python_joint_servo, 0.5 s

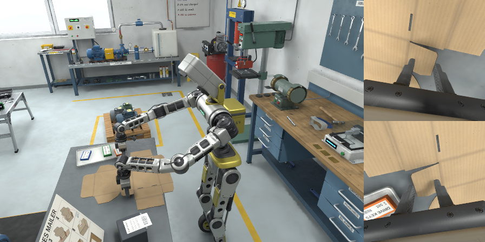R joints 68 16 -67 44 71 -83 23, 591 -160 44, 0 13 -99, -1 99 13, 41. L joints 63 16 -54 47 59 -88 23, 587 166 44, 0 -12 -99, -1 99 -12, 40. Torso joints 486. Base. Camera 517 1270 1007, -19 -87 -46, -97 23 -3
right.servo_j([1.195, 0.281, -1.171, 0.760, 1.235, -1.452, 0.397])
right.gripper.move(0.041)
left.servo_j([1.101, 0.272, -0.934, 0.819, 1.024, -1.539, 0.401])
left.gripper.move(0.040)
torso.move(0.486)
base.move(0.000, 0.000, 0.000)

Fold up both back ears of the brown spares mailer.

right.servo_j([1.147, 0.296, -1.134, 0.700, 1.267, -1.391, 0.304])
left.servo_j([1.055, 0.295, -0.897, 0.773, 1.058, -1.469, 0.316])
